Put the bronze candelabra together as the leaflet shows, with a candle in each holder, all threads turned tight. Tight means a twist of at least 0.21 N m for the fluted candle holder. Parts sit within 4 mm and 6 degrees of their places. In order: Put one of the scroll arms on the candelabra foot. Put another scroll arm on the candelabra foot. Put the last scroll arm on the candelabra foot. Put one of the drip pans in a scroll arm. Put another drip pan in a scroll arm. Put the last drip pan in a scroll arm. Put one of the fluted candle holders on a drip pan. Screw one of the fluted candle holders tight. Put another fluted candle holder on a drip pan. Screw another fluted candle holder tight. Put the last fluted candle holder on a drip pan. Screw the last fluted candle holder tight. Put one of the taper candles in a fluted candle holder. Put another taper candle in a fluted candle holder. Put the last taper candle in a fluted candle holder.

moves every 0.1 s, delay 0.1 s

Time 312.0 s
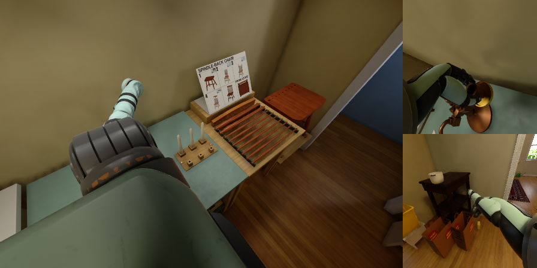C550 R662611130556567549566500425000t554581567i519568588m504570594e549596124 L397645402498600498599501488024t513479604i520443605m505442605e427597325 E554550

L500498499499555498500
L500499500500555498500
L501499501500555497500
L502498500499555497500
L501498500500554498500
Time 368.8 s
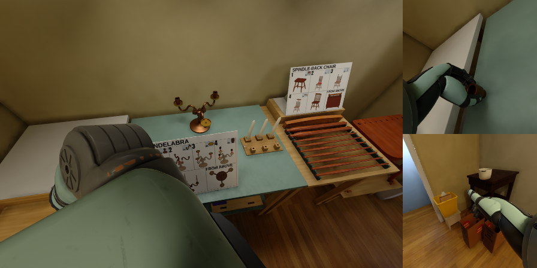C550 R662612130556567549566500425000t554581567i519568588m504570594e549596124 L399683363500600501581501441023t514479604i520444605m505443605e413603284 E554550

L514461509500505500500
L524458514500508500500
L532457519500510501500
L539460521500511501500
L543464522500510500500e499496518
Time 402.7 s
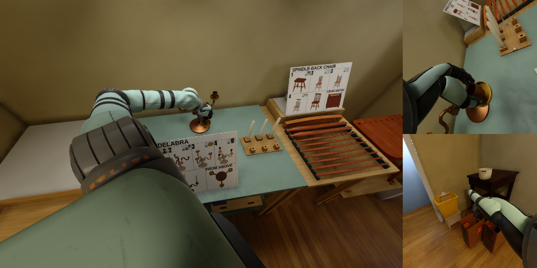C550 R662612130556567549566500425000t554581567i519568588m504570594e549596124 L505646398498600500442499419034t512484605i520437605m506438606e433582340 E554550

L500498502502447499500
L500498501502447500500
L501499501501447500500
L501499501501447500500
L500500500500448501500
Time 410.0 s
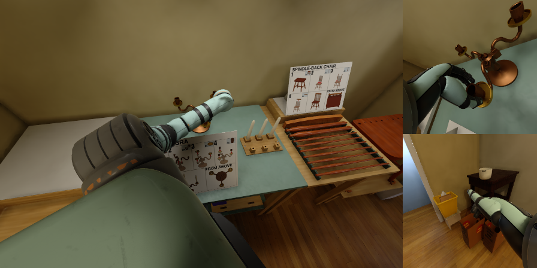C550 R662612130556567549566500425000t554581567i519568588m504570594e548596124 L505645398500600502578502437035t513484605i520438605m506437605e466606334 E554550

hold
Lt500497500i500503500m500502500
Lt500494500i500506500m500505500
Lt500494500
Lt500494500i500506500m500505500
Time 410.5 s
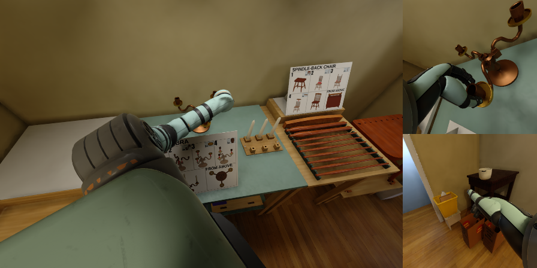C550 R662612130556567549566500425000t554581567i519568588m504570594e549596124 L505645398499600502578502437028t513481605i520441606m506440605e466606334 E554550

Lt500499500i500506500m500505500
Lt500496499i499502499m500501499
Lt501492498i499503499m500502499
Lt501488497i499503498m500503498
L499499500500502500500i499504499
L499498500500520500500i499505499m499505499
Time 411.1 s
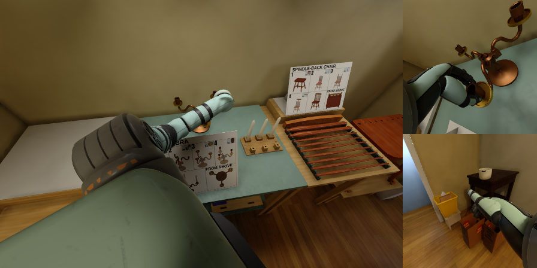C550 R662612130556567549566500425000t554581567i519568588m504570594e549596124 L505646398499600502577502436024t512479605i520444605m506442605e466606334 E554550

L499498500500541501500
L498499500499551501500e443470512
L498499500499553501500
L498499500499554500500
L499499500498554500500
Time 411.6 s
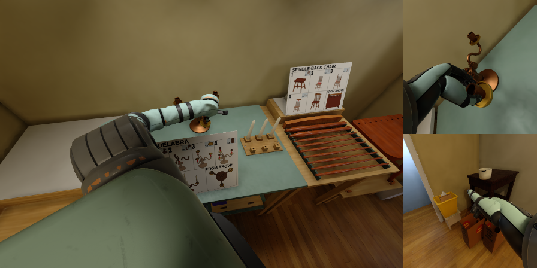C550 R662612130556567549566500425000t554581567i519568588m504570594e549596124 L505646398498600502497502400023t514480605i520444605m505443605e440591339 E554550

L500499500498554501500
L500499500499554501500t498490498m501503499
L500499500499548500500e496457516
L499498501499541499500
L498498503499539500500
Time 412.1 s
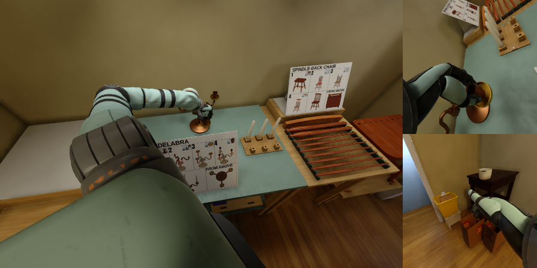C550 R662612130556567549566500425000t554581567i519568588m504570594e549596124 L505646398498600502418499443023t513479605i520444605m505442605e433570346 E554550

L498498503500543501500e511519500
L500499502499549500500
L500500501498552500500
L501499501499553500500
L501499501499554501500t497490498
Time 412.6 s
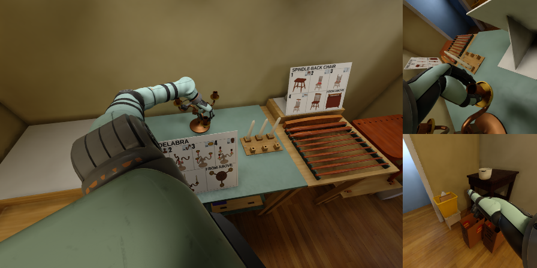C550 R662612130556567549566500425000t554581567i519568588m504570594e549596124 L505646398499600503405498531023t514479605i520443606m506442605e448581348 E554550

L501499501499550502500
L502499501500531501500
L501498500500511501500
L499498500
hold
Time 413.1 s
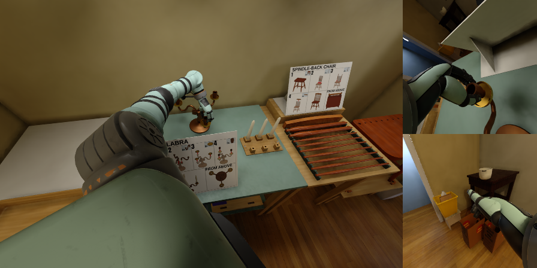C550 R662612130556567549566500425000t554581567i519568588m504570594e548596124 L504646398499600503430497571023t512478605i520443606m506441606e465580352 E554550

hold
Lt499492498m500506498
Lt499493498m500505498
Lt500497499i500502499m500502499
Lt500501500i500499500m500499500
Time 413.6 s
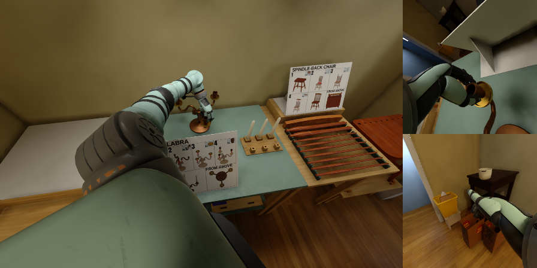C550 R662612130556567549566500425000t554581567i519568588m504570594e549596124 L505646398499600503430497571024t512479605i521443605m506441605e466580352 E554550

Lm500498500
Lt500501500i500498500m500498500
Lt500502500i500498500m500498500
Lt500505500i500495500m500496500
Li499495500
Li499497500m500499500
Lt501501500i499500500m500501500
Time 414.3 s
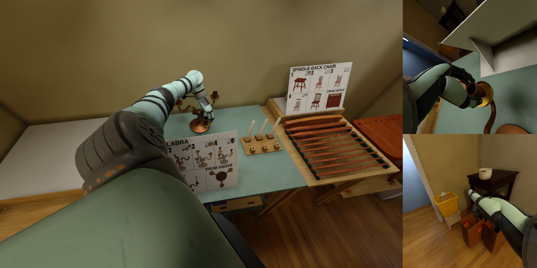C550 R662612130556567549566500425000t554581567i519568588m504570594e549596124 L505645398499600503430497571035t512484605i520436606m506436606e466580352 E554550

L500499500500499500500
L500499500500482499500
L499499500501460499500
L498499499501449499500e437497486
L498498499501447498500
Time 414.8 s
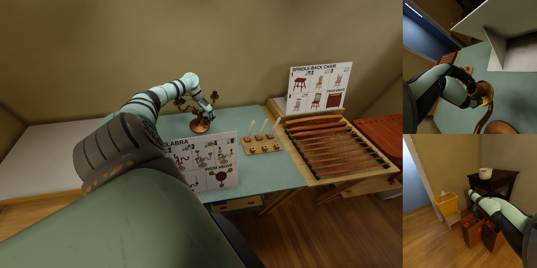C550 R662612130556567549566500425000t554581567i519568588m504570594e549596124 L505646398497600503404496529034t513484605i520437606m506437606e448580348 E554550

L498498499501448497500
L500499499501450498500
L501499499501454498500
L502499498501460497500e489485499
L503499497500463497500e491515490
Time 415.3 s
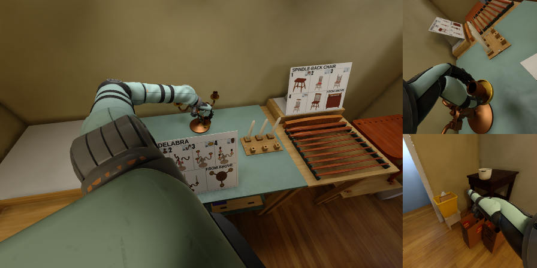C550 R662612130556567549566500425000t554581567i519568588m504570594e549596124 L504646398497600501418499443034t513484605i520437606m506437606e433570346 E554550

L502499499501459498500
L499498501502451499500e505541485
L499498502502446499500
L500498501502445499500
L501499500501446500500
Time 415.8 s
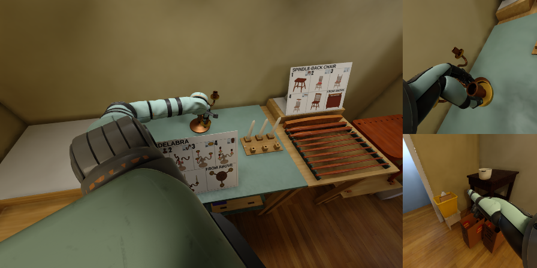C550 R662612130556567549566500425000t554581567i519568588m504570594e549596124 L505645398500600501496501400034t513484605i520437606m506437606e439590339 E554550

L501499500501447500500
L501499500501447500500
L500499500500447500500
L501500499500463501500e547515494
L501500498500485502500
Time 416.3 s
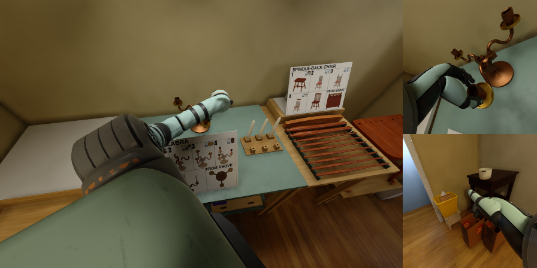C550 R662612130556567549566500425000t554581567i519568588m504570594e548596124 L505645398501600502577501437035t513484605i520437606m506437606e465605334 E554550

hold
hold
hold
hold
Lt500495500i500506500m500504500
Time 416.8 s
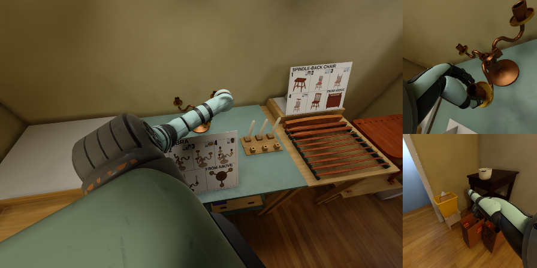C550 R662612130556567549566500425000t554581567i519568588m504570594e549596124 L505645398500600502579502439035t513484605i520437606m506437606e467606334 E554550

Lt500494500i500507500m500506500
Lt500494500i500507500
Lt500500499i500507500m500506500
Lt500498499i500503499m500501499
Lt500493499i500504499m500502499
Lt501488498i499505498m500503498
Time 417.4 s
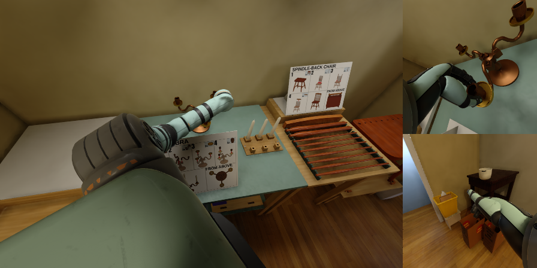C550 R662612130556567549566500425000t554581567i519568588m504570594e549596124 L505645398500600502579502439026t513482604i520444606m506443605e466606334 E554550

Lt501488498
L500499500500506500500m500504499
L500499501500527501500i499506498
L499499500499545501500
L498499500499552501500e442468511
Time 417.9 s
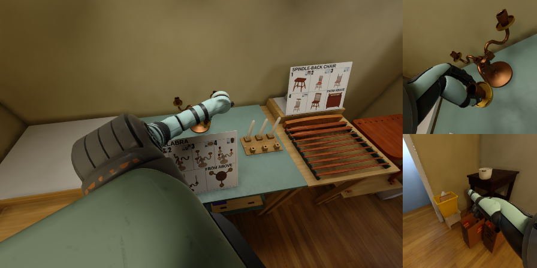C550 R662612130556567549566500425000t554581567i519568588m504570594e548596124 L505645398499600502551503414024t513480605i520443605m506443605e454601337 E554550

L498499500499554501500
L499499500499555501500
L500499500499554500500
L500500499498554500500
L500499499498552500500
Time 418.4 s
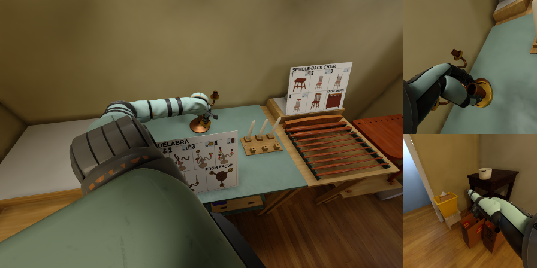C550 R662612130556567549566500425000t554581567i519568588m504570594e549596124 L505646398498600502452500412024t514480605i520443605m506443605e434581342 E554550

L499498500499545500500e499459516
L498498501500539500500
L498498503500539501500e507499504
L499498502499544501500
L500499501498550500500t497490498
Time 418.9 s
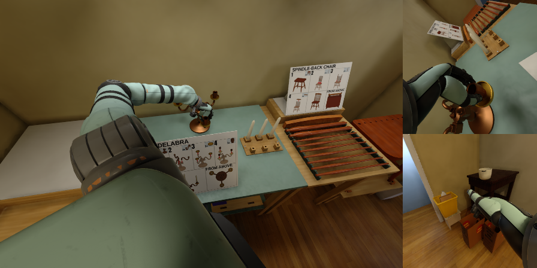C550 R662612130556567549566500425000t554581567i519568588m504570594e549596125 L504646398497600503403497475024t515480605i520443605m506444605e436574346 E554550

L501499501498553500500
L501499501499554500500
L501499501499554501500
L501499500499547501500
L501499500500527501500
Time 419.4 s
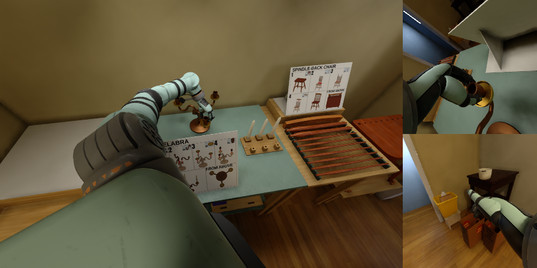C550 R662612130556567549566500425000t554581567i519568588m504570594e549596124 L505646398500600503425498566023t514479605i520443605m506443605e462581352 E554550

hold
L499498500
hold
Lt499494499i500505499m500503499
Lt500499500i500501500m500501500
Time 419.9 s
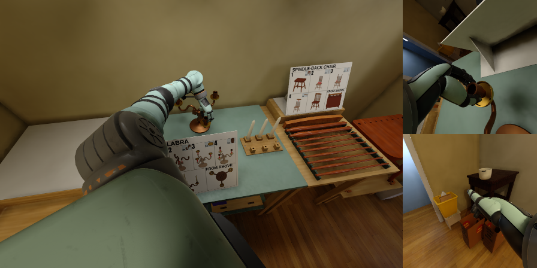C550 R662612130556567549566500425000t554581567i519568588m504570594e549596124 L505646398499600503430497571024t513479605i520443605m506443605e466580352 E554550

Lt500501500i500499500m500499500
Lt500501500i499498500m500498500
Lt500502500i499498500m500498500
Lt500502500i500498500m500497500
Lt500504500i500496500m500496500
hold
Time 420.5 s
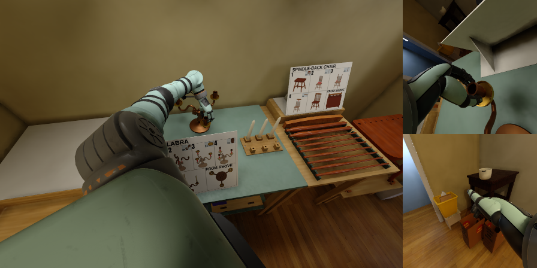C550 R662612130556567549566500425000t554581567i519568588m504570594e549596124 L505646398499600503430497571031t513482605i520439606m506439606e466580352 E554550

Li500498500
Lt500501500
L500499500500494500500i500501500
L499499500500473500500
L498499500500454499500
L498498499501448498500t499499500e440493486
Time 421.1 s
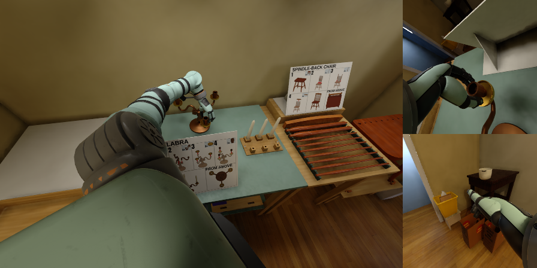C550 R662612129556567549566500425000t554581567i519568588m504570594e548596124 L504646398497600503413496549035t513485605i520437606m506437606e451581349 E554550

L498498499501447497500
L499499499501448498500
L500499499501451498500
L502499499501457497500
L503499498500463497500e492497497
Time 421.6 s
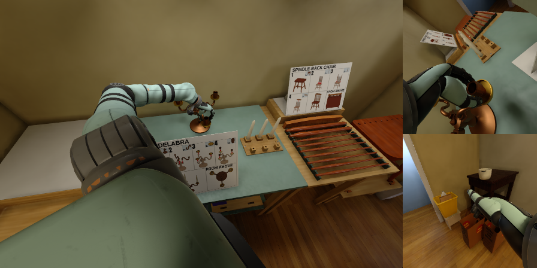C550 R662612130556567549566500425000t554581567i519568588m504570594e549596124 L505646399497600502410498456034t512484605i520438606m506437606e435569347 E554550

L502499498500464498500e491524487
L500499500501457499500
L498498501502449499500
L499498501502446499500
L500499501501446499500
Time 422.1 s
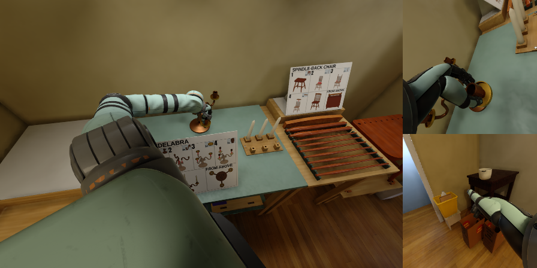C550 R662612130556567549566500425000t554581567i519568588m504570594e549596124 L505646398500600501471501404034t512484605i520438606m506437606e436586340 E554550

L501499501501446500500
L501500500501446501500
L501500499500446500500
L501500499500450500500
L501500498500470501500
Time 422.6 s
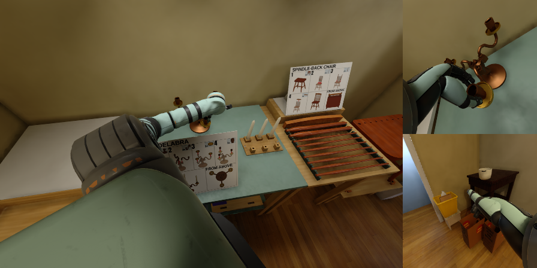C550 R662612130556567549566500425000t554581567i519568588m504570594e549596124 L505646399502600502567500426034t512484605i520438606m506437606e462604335 E554550

L501500498500490502500
hold
hold
hold
hold
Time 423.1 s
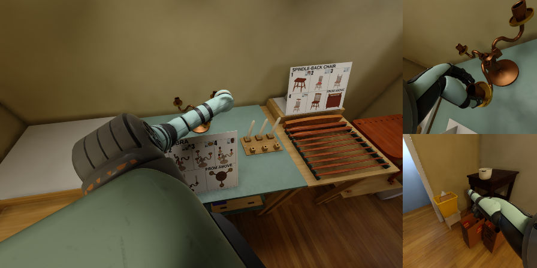C550 R662612130556567549566500425000t554581567i519568588m504570594e549596124 L505646398500600503579502439034t512484605i520438606m506437606e466605335 E554550

Lt500494500i500506500m500506500
hold
L499499500t500494500i500506500m500506500
Lt500498499i500502499m500501499
Lt501494499i500503499m500503499
Lt501490497i499505498m499504498
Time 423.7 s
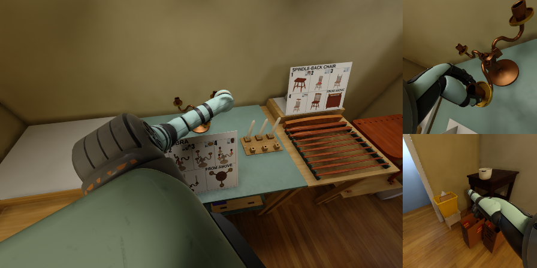C550 R662612130556567549566500425000t554581567i519568588m504570594e549596124 L505646398500600502579502439026t512480605i520442605m506441605e466605335 E554550

L499498500500512500500t501489498i499505499
L499498500500534501500m500505498
L498499500499549501500
L498499500499553501500e444466511
L498499500499554501500m500504499
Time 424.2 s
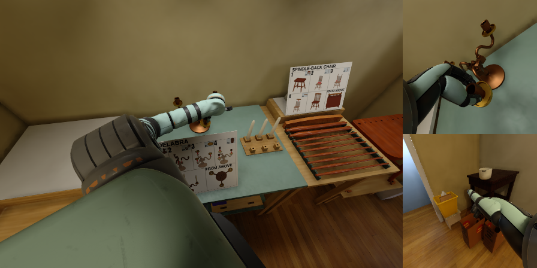C550 R662612130556567549566500425000t554581567i519568588m504570594e549596124 L505646398499600502527503404024t513479605i520443605m505442605e446596339 E554550

L499499501499554501500
L499499501499554500500
L500499500498555500500t498490497
L500499500499551500500
L499498501499543500500e502463515
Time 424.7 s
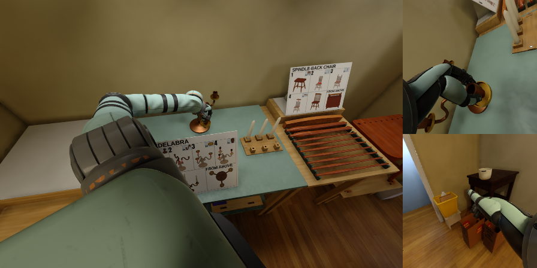C550 R662612130556567549566500425000t554581567i519568588m504570594e549596124 L505646398498600501433500426023t513479604i520443605m505442605e433575344 E554550

L498498502500538500500
L499498503500539501500
L500498502499545501500
L501498501499550500500t496491498i499506499
L501498501499552500500
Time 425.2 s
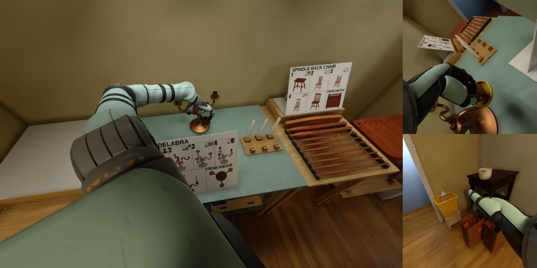C550 R662612130556567549566500425000t554581567i519568588m504570594e549596125 L505646398498600503400498498023t516479604i520443605m505443605e440577347 E554550

L501499501499554500500t493491498
L501500502499555501500
L502499501499544502500
L502498499500522502500
L500498498500507501500i500507498m500501500
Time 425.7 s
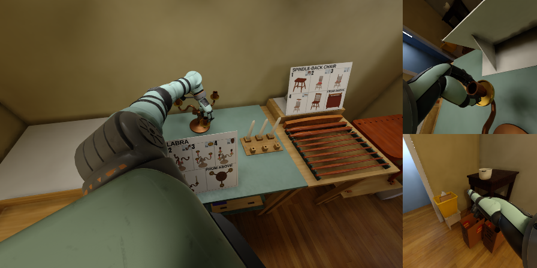C550 R662612129556567549566500425000t554581567i519568588m504570594e548596124 L505646398499600503429497571022t509478604i519442606m505445604e465580352 E554550

hold
Lt502492498m500501499
hold
L500498499
hold
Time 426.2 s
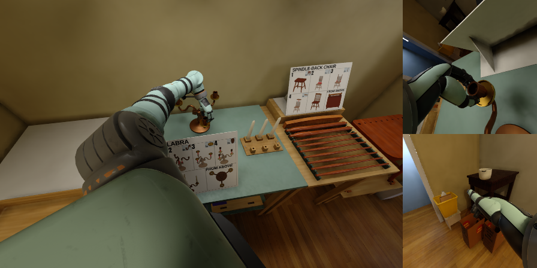C550 R662612129556567549566500425000t554581567i519568588m504570594e549596124 L505646398499600503430497571022t509479604i520443605m505446604e467580352 E554550

Lt502494499i500503499
Lt500499500i500501500
Lt499501500i500499500m500499500
Lt499502500i500499500m500498500
Lt500502500i500498500m500497500
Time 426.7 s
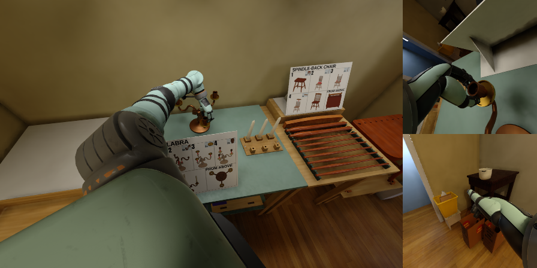C550 R662612130556567549566500425000t554581567i519568588m504570594e549596124 L505646398499600503430497572025t508481604i520441605m505445604e467580352 E554550

Lt500503500i500497500m500497500
Lt502505500i500495500m500493501
Lt503504500i500496500m500492501
Lt503502500m500494501
Lm500498501
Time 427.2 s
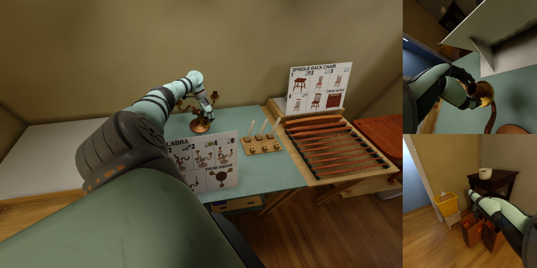C550 R662612130556567549566500425000t554581567i519568588m504570594e549596124 L505646398499600503430497572036t511485604i520436605m505436605e466580352 E554550

L498499500500493500500t502500500
L495499499501476499500t501500500
L494498498501462499500
L495497498500458498500
L498498499500457498500
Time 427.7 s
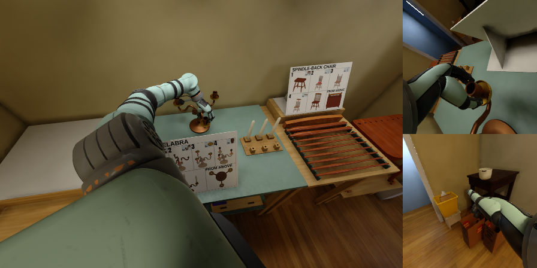C550 R662612130556567549566500425000t554581567i519568588m504570594e549596124 L503646398498600503405497530036t512485604i520436605m505436605e447580348 E554550

L500499499501456498500e462485491
L500499500501457498500
L500499500501460498500
L500499500501464498500i500501500m500501500
L501499499500479498500
